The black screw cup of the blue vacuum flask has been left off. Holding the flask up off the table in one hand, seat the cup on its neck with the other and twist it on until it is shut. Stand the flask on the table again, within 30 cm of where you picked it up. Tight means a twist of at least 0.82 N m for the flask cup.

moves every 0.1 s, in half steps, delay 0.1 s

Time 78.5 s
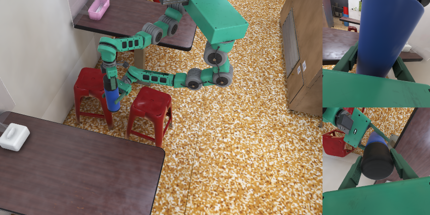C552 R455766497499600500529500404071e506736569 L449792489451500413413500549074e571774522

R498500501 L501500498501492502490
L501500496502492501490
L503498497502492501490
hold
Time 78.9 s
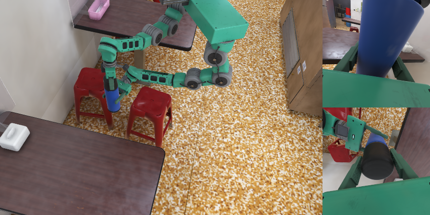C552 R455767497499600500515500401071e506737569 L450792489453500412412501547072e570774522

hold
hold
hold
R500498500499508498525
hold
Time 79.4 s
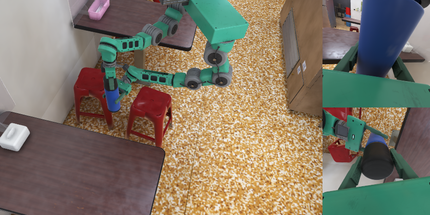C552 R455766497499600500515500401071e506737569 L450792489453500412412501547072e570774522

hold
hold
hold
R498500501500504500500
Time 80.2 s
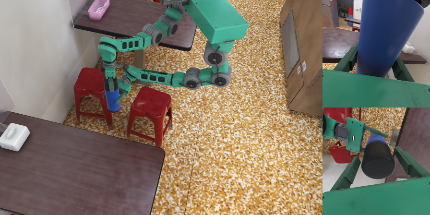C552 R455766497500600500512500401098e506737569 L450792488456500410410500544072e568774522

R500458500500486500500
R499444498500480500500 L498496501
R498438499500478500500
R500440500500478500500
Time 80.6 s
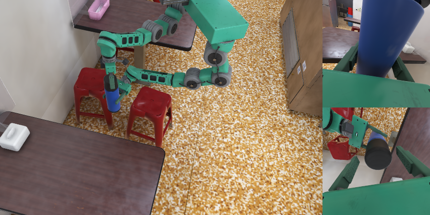C552 R455757497500600500523500403104e506730569 L450792488455500411411500545072e569774522

R500450500500480500500 L499500488
R500462500500486500500 L497500466
R500476500500492500500 L494500436498502501500
R500488500 L492498411e508500483
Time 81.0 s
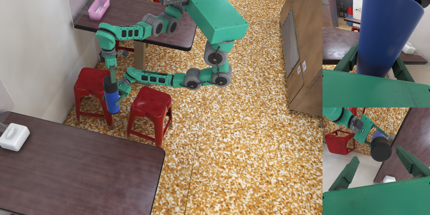C552 R455748497500600500535500406104e505720569 L450792484455500411411500545072e569774522

L492500397e504498483
L490500391e499498482
L490500389498502501500e495502483
L489500387e491500482
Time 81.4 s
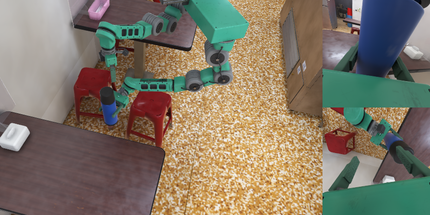C552 R455747497500600500536500407104e505719569 L448792463454500411411500546072e570774518

L489500387
L489498387
L490500389501502502500
L490500389
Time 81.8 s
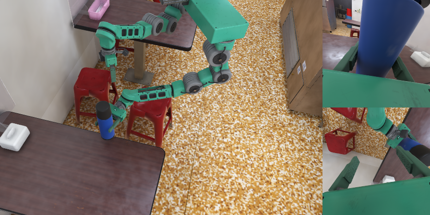C552 R455747497500600500536500407104e505719569 L446793439454499411411500546072e567774514

L490500389
L489498387498502501500
L489498387
L489500387
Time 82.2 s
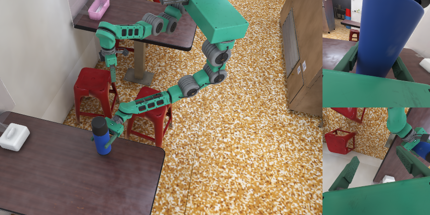C552 R455747497500600500536500407104e506719569 L444793416452498412412500548072e561774507

L489498387
L489498387501502502500
L490500389
L491502393
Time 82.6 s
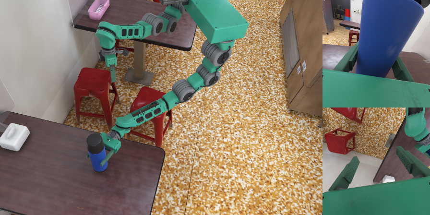C552 R455747497499600500536500407104e506719569 L442793393452497412412499548072e553773497

L492508411498500501500e459476445
L493522434
L495534458
L497536474
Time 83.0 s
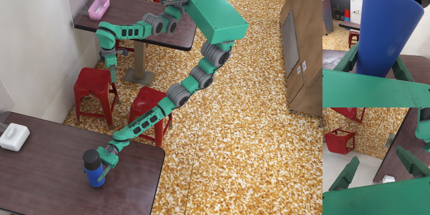C552 R455747497499600500536500407104e505719569 L441797376452496413413499548072e544769485

L496532486
Re501492502 L497526495e492496494
L498516499e492496494
hold
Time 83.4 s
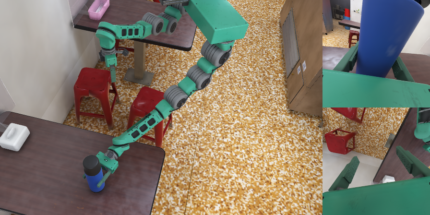C552 R455747497500600500536500407104e506718569 L441803373451496413413499549072e541768481

L500502500
hold
hold
L500504500500500500525
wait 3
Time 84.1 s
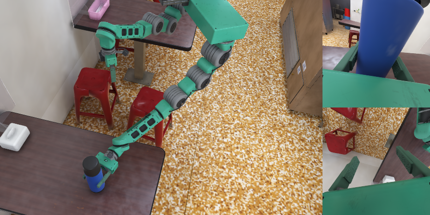C552 R455747497500600500536500407104e506718569 L441804373452497413413499549072e540768481

hold
hold
hold
hold
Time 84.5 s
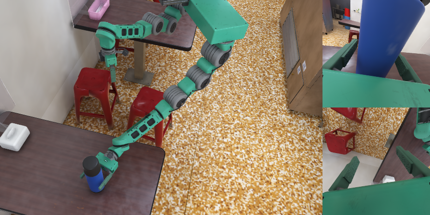C552 R455747497500600500536500407104e506718569 L441804373452497413413499549097e540768481

L504500509500500500507
L515498525
L526498545
L534496561
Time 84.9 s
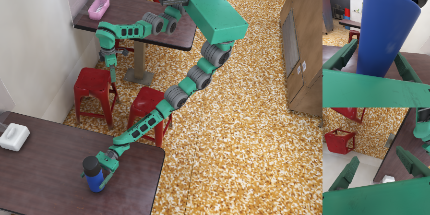C552 R455747497500600500536500407104e506718569 L442804375452497413413499548098e543770483

L541490570
L544482573
L541480572
L540480568
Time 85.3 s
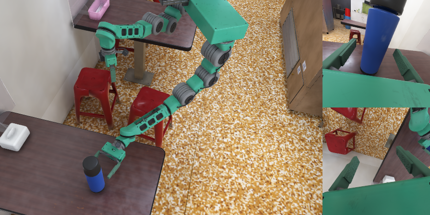C552 R455747497500600500536500407104e506718569 L450802389451497413413499549104e555776495

L531482556
L523486542
L515490525
hold
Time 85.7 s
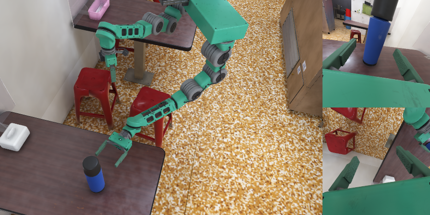C552 R455747497500600500536500407104e506718569 L456798401451497413413499549104e566777504

hold
hold
hold
L500500500
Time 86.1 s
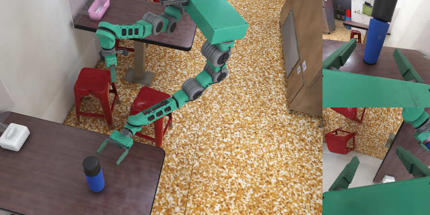C552 R455747497500600500536500407104e506718569 L457798403451497413413499549104e567777505

hold
hold
hold
hold
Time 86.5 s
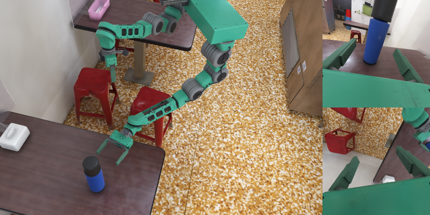C552 R455747497500600500536500407104e506718569 L457798403452497413413499549104e567777505

hold
hold
hold
hold
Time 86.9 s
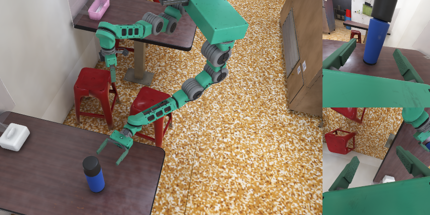C552 R455747497500600500536500407104e506718569 L457798403452497413413499549104e567777505

hold
hold
hold
hold
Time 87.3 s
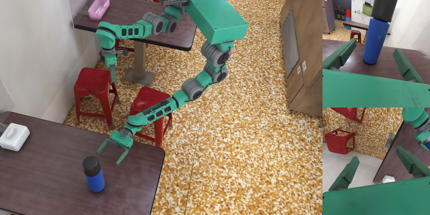C552 R455747497500600500536500407104e506718569 L457798403452497413413499549104e567777505

done
